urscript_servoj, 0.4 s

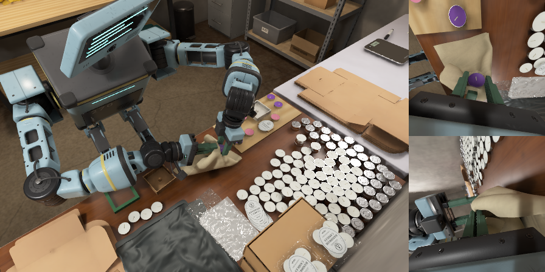R joints 116 15 -84 95 -120 19 -71, 568 175 107, 29 92 -25, -8 -24 -97, 3. L joints 137 41 -88 87 107 -92 120, 581 207 97, -7 -20 -98, 96 -30 0, 36. Torso joints 224. Base. Camera 988 -159 789, -53 38 -76, 60 80 -2
servoj([2.0196, 0.2699, -1.4649, 1.6614, -2.0972, 0.3370, -1.2317]) # right
rq_move(248) # right
servoj([2.3884, 0.7168, -1.5403, 1.5150, 1.8702, -1.6088, 2.0962]) # left
rq_move(171) # left
set_torso([0.224])
set_base([0.000, 0.000, 0.0000])

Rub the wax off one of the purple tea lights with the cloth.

servoj([2.0226, 0.2677, -1.4621, 1.6599, -2.0985, 0.3402, -1.2298]) # right
rq_move(246) # right
servoj([2.3820, 0.7191, -1.5256, 1.5186, 1.8708, -1.6214, 2.0081]) # left
rq_move(182) # left
set_torso([0.223])
